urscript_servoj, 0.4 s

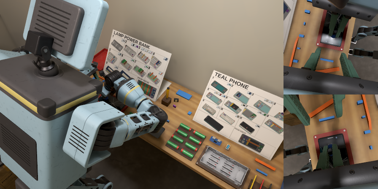R joints 75 14 -77 102 60 -74 -9, 390 85 50, 0 43 -90, 100 0 0, 10. L joints 69 53 -62 123 77 -74 -28, 391 157 91, 1 -42 -91, -100 -1 -1, 50. Torso joints 454. Base. Camera -218 -632 1075, 54 40 -75, 59 -81 -1
servoj([1.3051, 0.2418, -1.3417, 1.7849, 1.0471, -1.2960, -0.1561]) # right
rq_move(231) # right
servoj([1.2050, 0.9318, -1.0805, 2.1497, 1.3515, -1.2941, -0.4966]) # left
rq_move(139) # left
set_torso([0.454])
set_base([0.000, 0.000, 0.0000])

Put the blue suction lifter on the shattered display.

servoj([1.2918, 0.2484, -1.3480, 1.7719, 1.0381, -1.2778, -0.1715]) # right
rq_move(255) # right
